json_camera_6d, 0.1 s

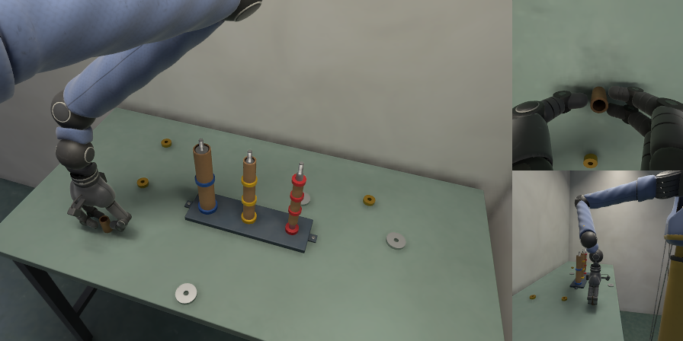R -403 146 1020, -2 71 71, -95 -23 20, 29, tips 0 -26 159, 15 25 161, -15 25 161. Base. Camera 859, 2 -71 -71
{"arm": {"position": [-0.403, 0.146, 1.020], "rotation": [-0.305, 0.669, -0.678, -0.952, -0.228, 0.203], "gripper": 0.029, "thumb": [0.000, -0.026, 0.159], "index": [0.015, 0.025, 0.161], "middle": [-0.015, 0.025, 0.161]}, "base": [0.000, 0.000, 0.000]}

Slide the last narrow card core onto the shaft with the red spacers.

{"arm": {"position": [-0.403, 0.145, 1.020], "rotation": [-0.305, 0.669, -0.677, -0.952, -0.228, 0.203], "gripper": 0.024, "thumb": [0.000, -0.022, 0.159], "index": [0.015, 0.020, 0.161], "middle": [-0.015, 0.020, 0.161]}, "base": [0.000, 0.000, 0.000]}
